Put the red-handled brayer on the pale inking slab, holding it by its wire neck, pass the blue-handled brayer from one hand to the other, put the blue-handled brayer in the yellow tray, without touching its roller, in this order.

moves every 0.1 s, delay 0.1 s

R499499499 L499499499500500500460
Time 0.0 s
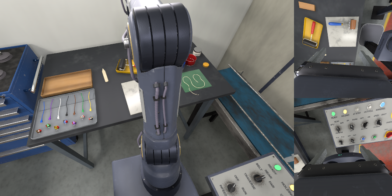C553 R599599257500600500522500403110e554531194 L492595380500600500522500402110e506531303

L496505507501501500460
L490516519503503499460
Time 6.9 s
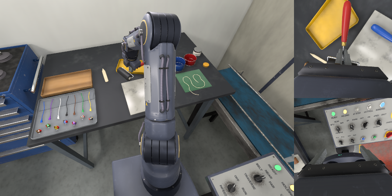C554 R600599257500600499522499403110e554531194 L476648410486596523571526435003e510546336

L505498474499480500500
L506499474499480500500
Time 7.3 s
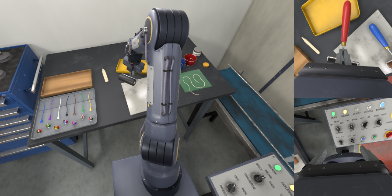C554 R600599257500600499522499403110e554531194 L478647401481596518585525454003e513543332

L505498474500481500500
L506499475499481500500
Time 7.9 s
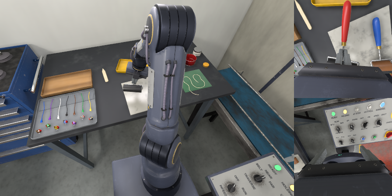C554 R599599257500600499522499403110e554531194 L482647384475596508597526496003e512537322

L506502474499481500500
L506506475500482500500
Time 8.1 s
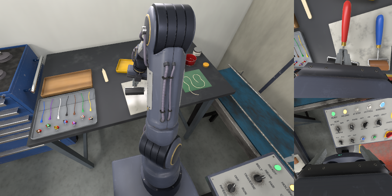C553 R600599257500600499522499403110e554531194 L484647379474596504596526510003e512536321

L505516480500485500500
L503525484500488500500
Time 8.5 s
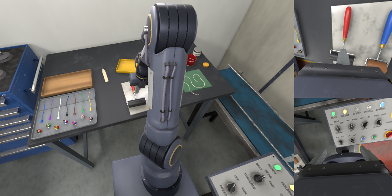C553 R599599257500600499522500403110e554531194 L486655372473596499592526528000e516539325

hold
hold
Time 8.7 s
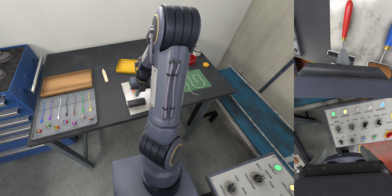C554 R599599257500600499522499403110e554531194 L486658371473596499592526529000e516539326

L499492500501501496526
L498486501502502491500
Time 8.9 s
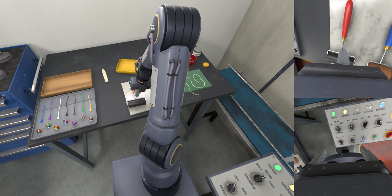C553 R599599257500600500522500403110e554531194 L486658371473596499592526529000e516539326

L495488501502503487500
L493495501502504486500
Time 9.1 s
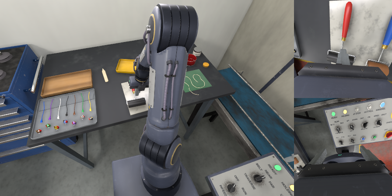C554 R599599257500600499522500403110e554531194 L485655372479598500594520528000e513538323

L493499502502504487500
L493499502503503489500
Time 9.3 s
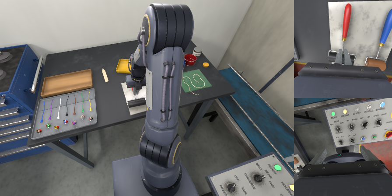C553 R600599257500600500522500403110e554531194 L484654372488599502596511526012e511537323

L496499500502502493500
L499499499
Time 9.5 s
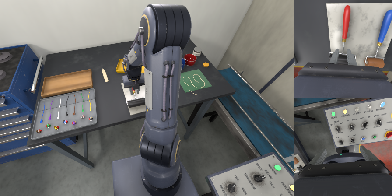C554 R599599257500600499522499403110e554531194 L483654373497600504597502524026e510538324

L500499499
hold
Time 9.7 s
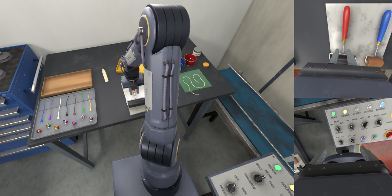C553 R600599257500600499522500403110e554531194 L483654373499600505597500523026e510538324

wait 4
L499499499
hold
hold
hold
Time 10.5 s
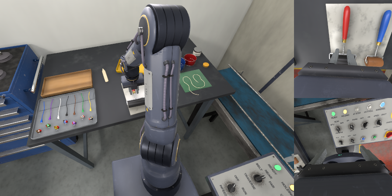C553 R600599257500600499522500403110e554531194 L482654373499600504597500523026e510538324

L499512499
L500524500
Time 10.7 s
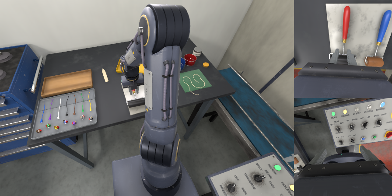C553 R599599257500600499522500403110e554531194 L482654373499600505597500523026e510538324

L500527500
L500521500501499500500
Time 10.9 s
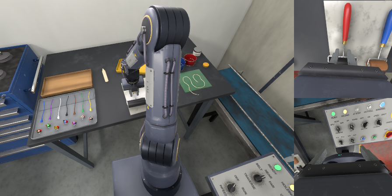C553 R599599257500600499522500403110e554531194 L483661373499600504597500523026e511540328

L499510499
L500503499
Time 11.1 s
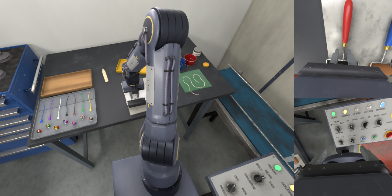C554 R599599257500600499522500403110e554531194 L482665373499600505597500524026e512543332

hold
L500499499500500500474
hold
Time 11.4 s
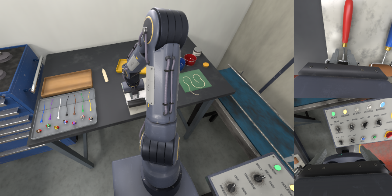C553 R600599257500600500522500403110e554531194 L483665373499600505597500524026e512543333

hold
hold
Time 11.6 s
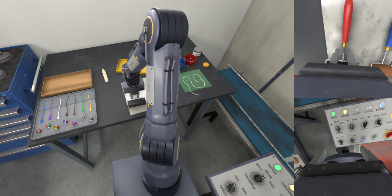C553 R600599257500600499522500403110e554531194 L483665373499600505597500524023e512543333

hold
hold
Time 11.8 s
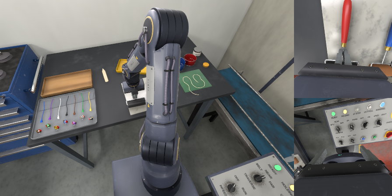C553 R600599257500600499522500403110e554531194 L483665373499600505597500524004e512543333

L500498499
L501489498500499500500
L504481497500497500500
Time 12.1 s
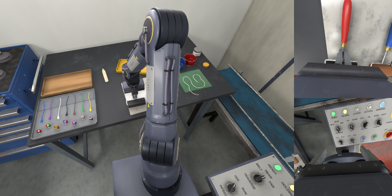C554 R600599257500600499522499403110e554531194 L483664373499600505597500524003e512543332

L508487495500495500500
L509500494500494500500
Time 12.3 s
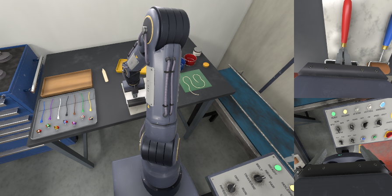C554 R600599257500600499522499403110e554531194 L483661373499600505597500526003e512541329

L506510495499495500500
L502512498
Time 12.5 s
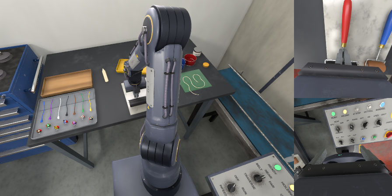C553 R600599257500600499522500403110e554531194 L486662372498600505595500531003e512541329

L500508499
hold
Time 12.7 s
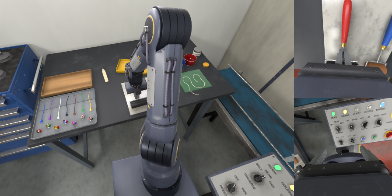C554 R599599257500600499522499403110e554531194 L486664371498600504595500532003e513542331

hold
hold
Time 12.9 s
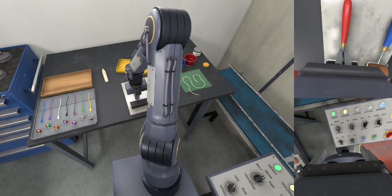C554 R599599257500600499522500403110e554531194 L486665372498600504595500532003e513542331

L500499499500500500522
hold
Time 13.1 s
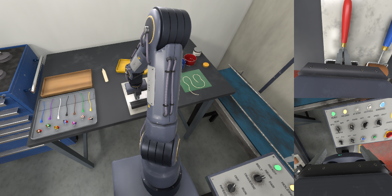C554 R600599257500600499522500403110e554531194 L486665372498600504595500532003e513542331

hold
hold
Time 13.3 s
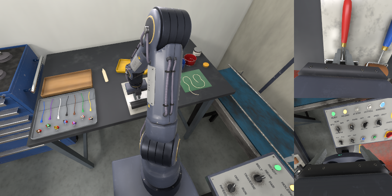C553 R600599257500600499522500403110e554531194 L486665372498600504595500532021e513542331

R498500501501499500460 L499497499
R490505512503495498460 L500483498
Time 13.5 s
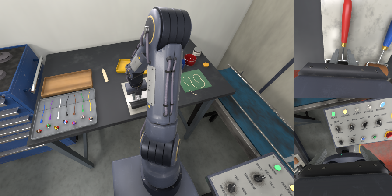C553 R599599257500600500523500403110e554531194 L486664371498600504595500532025e513542331

R482511524505490497460 L499467499
R474515534507486496500 L495456503501498497500
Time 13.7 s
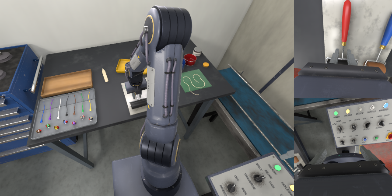C554 R596601262502600503529502404110e553531195 L486658371498600504595500532025e511539325

R471517540508484495500 L489454510501496495514
R469518543509483495460 L481460520500492491500
